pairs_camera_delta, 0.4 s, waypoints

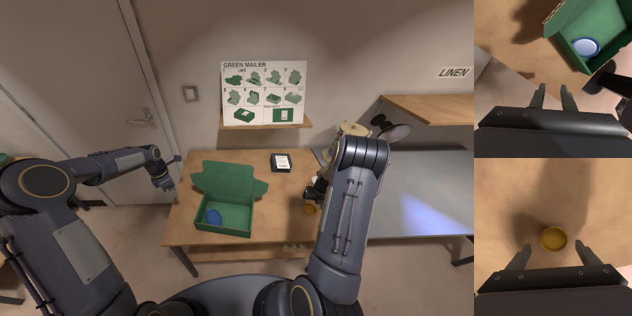R 377 238 798, 0 74 68, 99 11 -12, 89. L -286 154 717, 18 75 64, 58 45 -68, 30. Base. Camera 767, 0 -74 -68

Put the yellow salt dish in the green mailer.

R: position x=+0 y=+26 z=+25 | L: position x=+0 y=+0 z=+0
